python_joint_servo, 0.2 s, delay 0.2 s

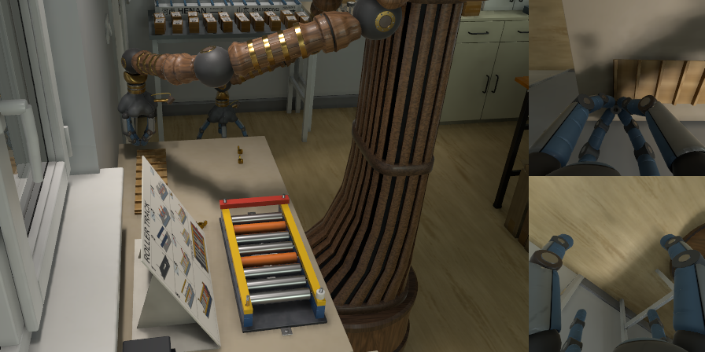R joints 102 46 -112 78 47 -66 -95, 418 -621 559, 0 0 -100, 0 100 0, 195, tips 0 -110 179, 109 0 179, 0 109 179, -109 0 179. L joints 2 72 -94 61 75 -78 18, 744 -119 840, 1 0 -100, -73 68 -1, 14, tips 0 15 180, 18 0 179, 0 -18 180, -16 0 178. Torso joints 382. Base. Camera 616 1667 1753, -15 -85 -51, -99 15 3
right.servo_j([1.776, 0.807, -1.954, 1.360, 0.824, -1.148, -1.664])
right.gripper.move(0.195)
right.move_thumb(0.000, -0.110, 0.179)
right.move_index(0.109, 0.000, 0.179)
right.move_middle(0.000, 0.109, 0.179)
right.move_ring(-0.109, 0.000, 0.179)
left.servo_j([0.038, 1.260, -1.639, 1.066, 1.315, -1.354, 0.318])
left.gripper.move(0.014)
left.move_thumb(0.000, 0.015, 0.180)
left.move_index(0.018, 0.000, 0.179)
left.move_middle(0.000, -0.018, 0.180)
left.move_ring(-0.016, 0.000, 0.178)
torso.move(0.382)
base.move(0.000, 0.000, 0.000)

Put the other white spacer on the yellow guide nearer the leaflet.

right.servo_j([1.775, 0.807, -1.953, 1.356, 0.825, -1.146, -1.666])
left.servo_j([0.284, 1.303, -1.659, 1.405, 1.317, -1.439, 0.401])
left.gripper.move(0.000)
left.move_thumb(0.000, 0.009, 0.176)
left.move_index(0.009, 0.000, 0.175)
left.move_middle(0.000, -0.008, 0.175)
left.move_ring(-0.009, 0.000, 0.175)
